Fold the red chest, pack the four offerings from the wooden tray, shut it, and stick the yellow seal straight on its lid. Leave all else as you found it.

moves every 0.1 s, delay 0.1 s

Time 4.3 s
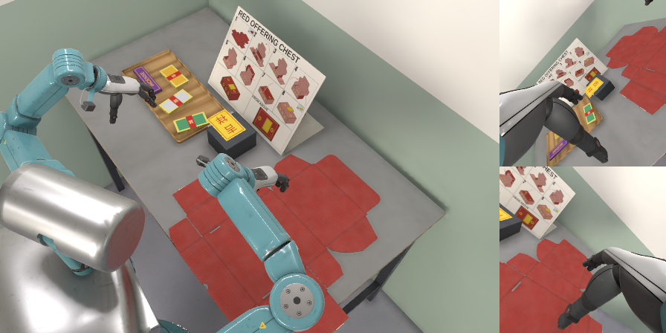C556 R507733387500600500585500553096t515488623i521606624m504606625e521694310 L421726450500600500415500447096t515512623i521394624m504394625e346725430

hold
B495497506
B484491519
B472485532
B467482538
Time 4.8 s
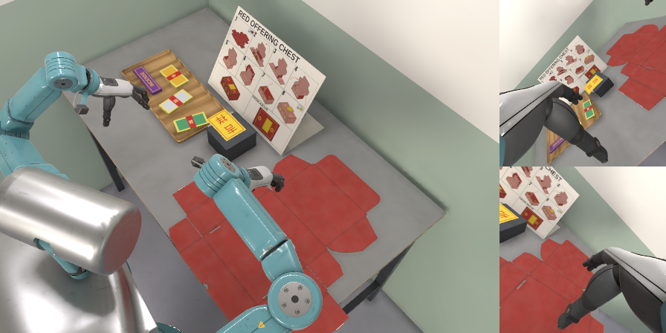C556 R502733387499600500583501556096t515488623i521606624m504606625e520694310 L414727447500600500417500444096t515512623i521394624m504394625e342725426

B472484532
B485492517
hold
hold
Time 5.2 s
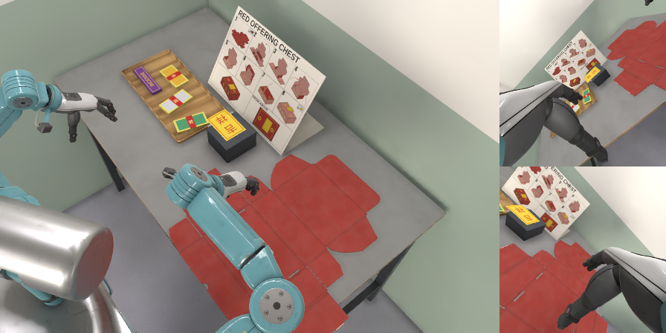C556 R489732383500600500578500563096t515488623i521606624m504606625e513694309 L397726436500600500422500437096t515512623i521394624m504394625e325725408

hold
hold
hold
hold
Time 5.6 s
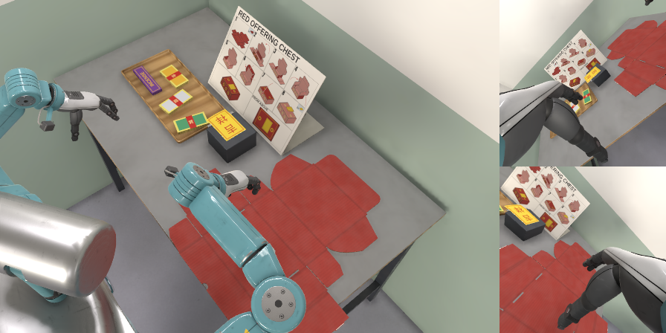C556 R490733384500600500578500562096t515488623i521606624m504606625e513694309 L398726437500600500422500438096t515512623i521394624m504394625e326725409

hold
hold
R500498500 L500498500
R499492500e497484497 L499492500e505500503
R499483499e494470494 L499483499e508495504
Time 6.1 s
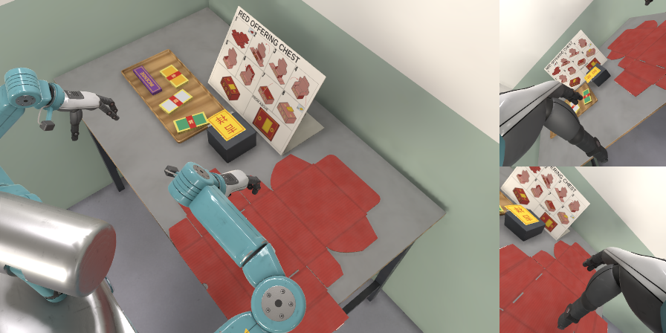C556 R490732384499600500578500562096t515488623i521606624m504606625e513694309 L398726437500600500422500438096t515512623i521394624m504394625e326725409

R499475499501500499500e492463492 L499476499e507487504
R500473499e492464493 L499474499500500500500e506482503
R501475500e492466494 L500476500e505481503
R501480501e493471495 L501479501e505483502
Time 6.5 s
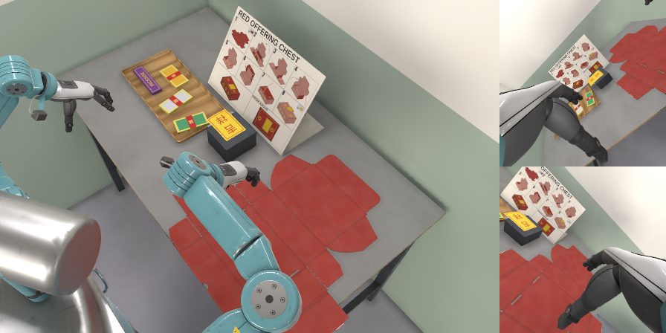C556 R490722383500600501578499562096t515488623i521606624m504606625e510680306 L398715437500600500422500438096t515512623i521394624m504394625e329720411

R501487501500500501500e494478497 L501486501e505489501
Re497489498 Le506498501
hold
hold
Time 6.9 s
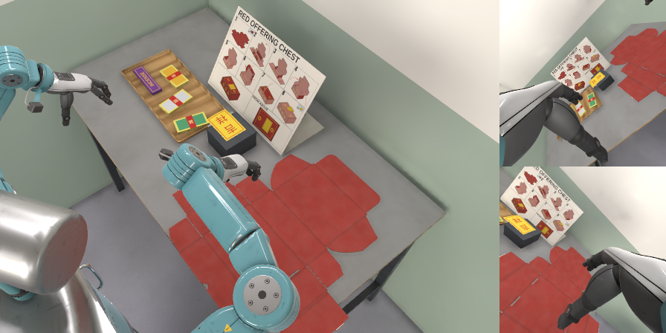C556 R490717384499600500578500562096t515488623i521606624m504606625e508671305 L398711437500600500422500438096t515512623i521394624m504394625e331715412

R500499500 L500499500
L500499500
hold
R499501500500500501500
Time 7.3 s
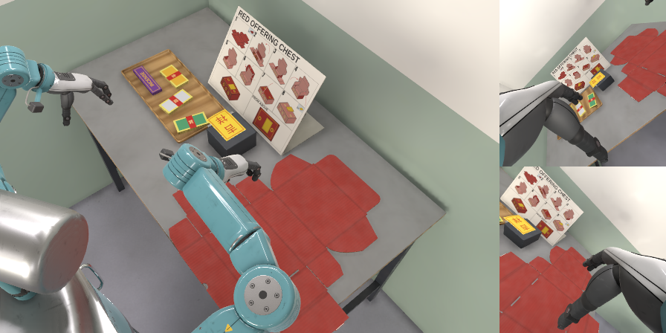C556 R490717384499600501578500562096t515488623i521606624m504606625e508671305 L398711437500600500422500438096t515512623i521394624m504394625e332716412

R496505500500501504500
R491510499500502509500
R484517499501503516500e504508498
R476522498501505523500e507513495
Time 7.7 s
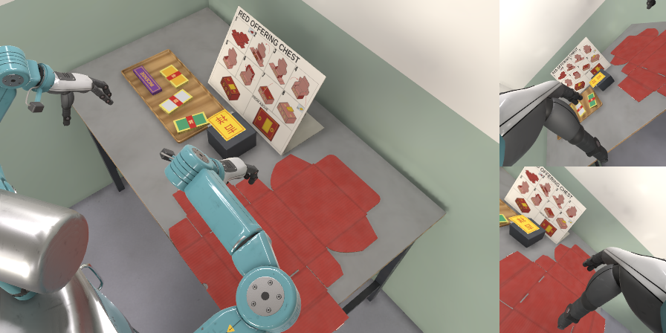C556 R487720384490600501579507561096t515488623i521606624m504606625e509673305 L398711437500600500422500438096t515512623i521394624m504394625e332716412

R469525496501508529500e509520494
R461525494500510535500e510526493
R454522493499514542500e510529491
R448515494497518549500e510535489
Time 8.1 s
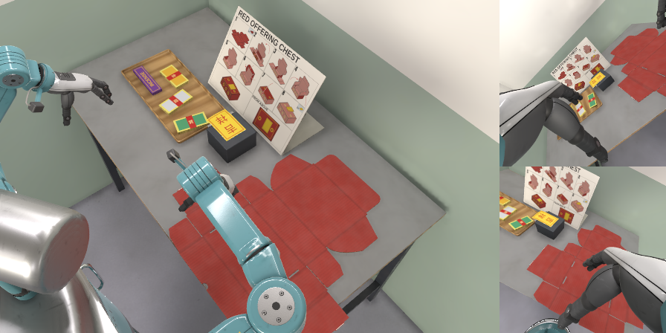C556 R471730382448585504574543551096t515488623i521606624m504606625e512680303 L398711437500600500422500438096t515512623i521394624m504394625e332716412

R443504495495522556500e509541487
R444491498492526562500e508546484
R452478501488529566500e505548482
R466468505483531569500e501549480
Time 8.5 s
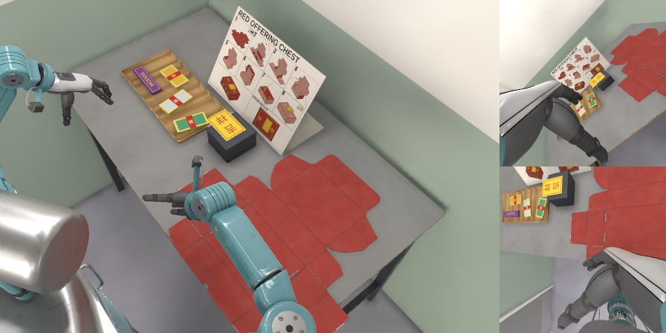C556 R446727380406522526528593524096t515488623i521606624m504606625e516697297 L398711437500600500422500438096t515512623i521394624m504394625e332716412

R483462508479531570500e498549478
R501463511477530570500e494548477
R517467513476528568500
R529474512477526566500
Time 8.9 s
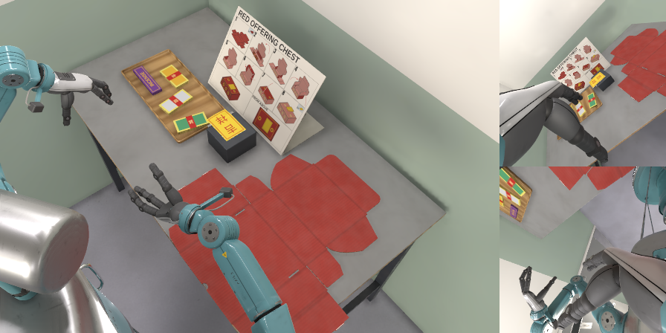C556 R443710386442455568439579501096t515488623i521606624m504606625e516716289 L398711437500600500422500438096t515512623i521394624m504394625e332716412

R538485509478524564500
R545498506477523562500
R548512501477522561500
R547526496477521560500
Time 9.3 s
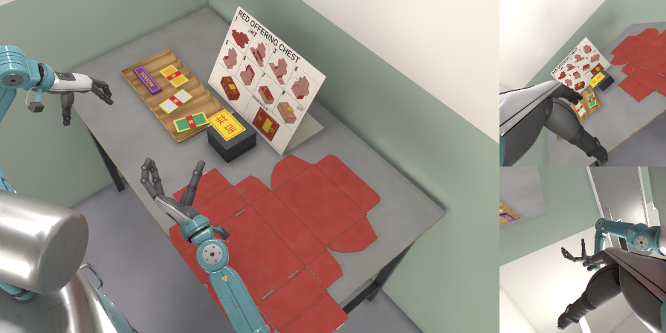C556 R462706391514465593401502515096t515488623i521606624m504606625e511732280 L398711437500600500422500438096t515512623i521394624m504394625e332716412

R542538490478520558500e479531477
R536546484478519555500
R528550479479518551500
R520553475480517547500e479521478
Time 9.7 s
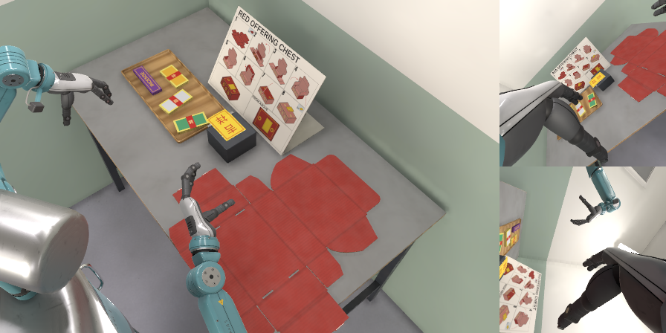C556 R481725386546525586436442551096t515488623i521606624m504606625e503745270 L398711437500600500422500438096t515512623i521394624m504394625e332716412

R512553472481517543500e481517479
R505549470482516538500e483514481
R500544470483515533500e484512483
R497539471485513528500e485509485
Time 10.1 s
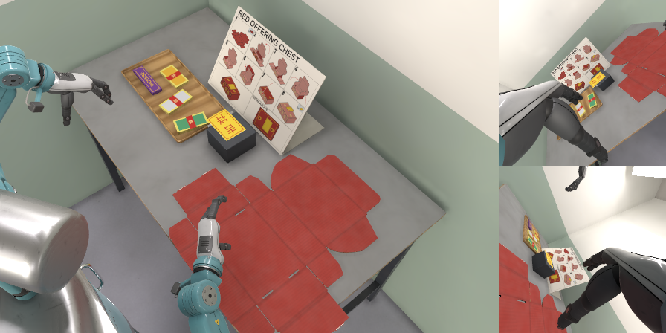C556 R484748373534571562490437577096t515488623i521606624m504606625e495752260 L398711437500600500422500438096t515512623i521394624m504394625e332716412

R495532474487511523500e488507487
R494525478489509518500e490506490
R494519483492507514500e493504493
R496512488495505509500e495502495
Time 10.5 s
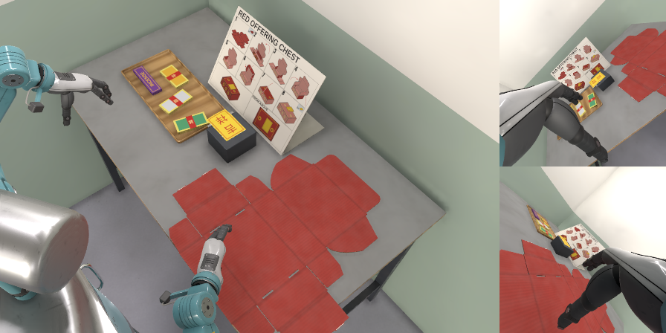C556 R482762361516589543520454587096t515488623i521606624m504606625e490755255 L398711437500600500422500438096t515512623i521394624m504394625e332716412

R498507493497502505500
hold
R500500500499500500500
hold
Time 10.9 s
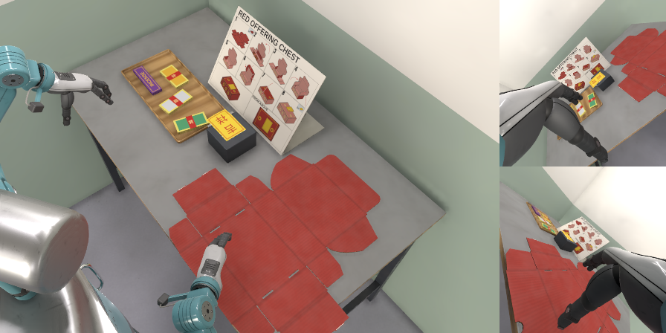C556 R481764359511591539526459588096t515488623i521606624m504606625e489756253 L398711437500600500422500438096t515512623i521394624m504394625e332716412

hold
R499501500t500501500i500499500m500499500 L517513497501505498500t500499500i500501500m500501500
R498503499t500503501i500498501 L534525494503511495500i500501500m500501500
R498504499t500514504i500491503m500495501 L542531493503514494500t500495501i500503501m500502500
